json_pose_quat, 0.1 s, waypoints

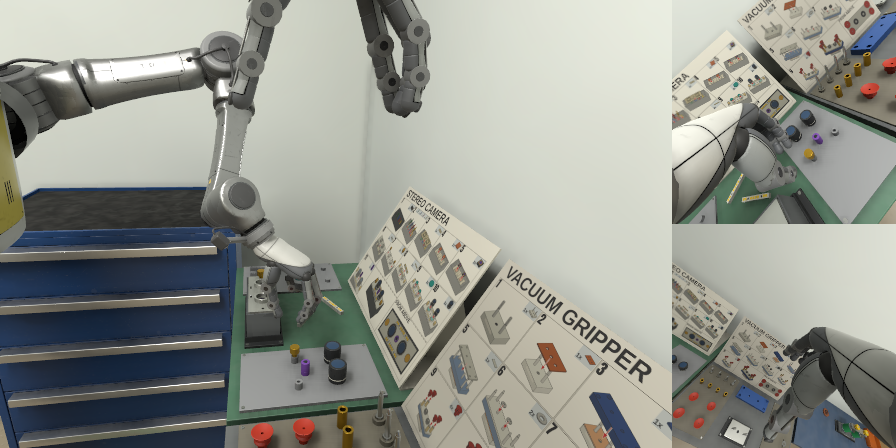R 569 -336 499, 0 0 -100, 100 0 0, 104, tips 9 -10 133, 25 112 135, 7 113 135, -11 113 131. L 576 24 91, -1 -1 -100, -96 29 1, 27, tips 15 -29 134, 25 -73 135, 7 -72 135, -11 -43 71. Base. Camera 516 -672 509, 19 93 -32, 98 -19 4
{"right": {"position": [0.569, -0.336, 0.499], "rotation": [0.001, -0.707, -0.707, 0.001], "gripper": 0.104, "thumb": [0.009, -0.010, 0.133], "index": [0.025, 0.112, 0.135], "middle": [0.007, 0.113, 0.135], "ring": [-0.011, 0.113, 0.131]}, "left": {"position": [0.576, 0.024, 0.091], "rotation": [0.006, 0.595, -0.803, 0.000], "gripper": 0.027, "thumb": [0.015, -0.029, 0.134], "index": [0.025, -0.073, 0.135], "middle": [0.007, -0.072, 0.135], "ring": [-0.011, -0.043, 0.071]}, "base": [0.000, 0.000, 0.000]}

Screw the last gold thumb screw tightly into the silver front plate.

{"right": {"position": [0.569, -0.337, 0.498]}, "left": {"position": [0.578, 0.006, 0.081], "rotation": [0.000, 0.701, -0.713, 0.000], "thumb": [0.015, -0.030, 0.134], "ring": [-0.011, -0.043, 0.070]}, "base": [0.001, 0.000, 0.000]}
